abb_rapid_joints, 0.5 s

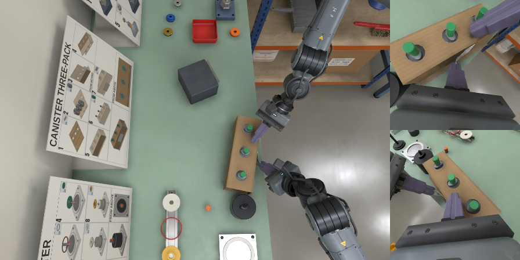R joints 100 30 -113 110 -26 -13 -74, 530 42 87, 39 61 -68, 84 -54 0, 0. L joints 55 54 -58 122 -61 -23 -87, 493 126 56, 44 -47 -77, -73 -69 0, 0. Torso joints 373. Base. Camera 720 333 954, 1 -32 -95, -99 -11 3
T_ROB_R: MoveAbsJ [100.3,30.4,-112.9,109.9,-26.1,-13.2,-73.6], vmax, fine, tool0;
T_ROB_R: g_MoveTo 0.0;
T_ROB_L: MoveAbsJ [54.6,54.0,-58.0,122.0,-61.1,-23.0,-87.0], vmax, fine, tool0;
T_ROB_L: g_MoveTo 0.0;
Set_torso [372.8];
Set_base [0.0,0.0,0.0];

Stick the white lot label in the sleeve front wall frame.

T_ROB_R: MoveAbsJ [100.1,30.1,-113.2,109.8,-26.5,-13.4,-73.5], vmax, fine, tool0;
T_ROB_L: MoveAbsJ [54.6,54.0,-58.0,122.3,-61.2,-23.0,-86.7], vmax, fine, tool0;
T_ROB_L: g_MoveTo 18.0;
